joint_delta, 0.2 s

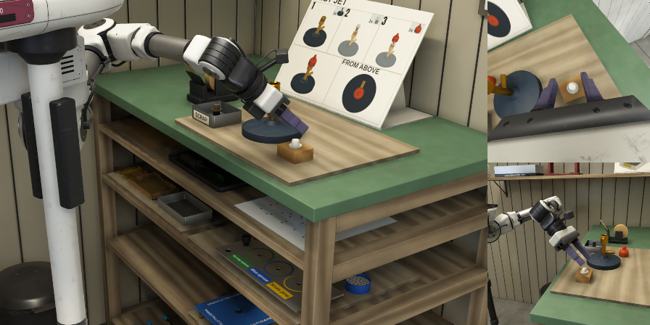R joints -37 100 75 136 118 75 -73, 649 -262 87, 63 -40 -66, -54 -84 0, 46. Torso joints 535. Base. Camera -562 -996 556, 76 54 -37, 59 -81 2

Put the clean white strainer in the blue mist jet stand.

R503492518504520498492500 B500500500
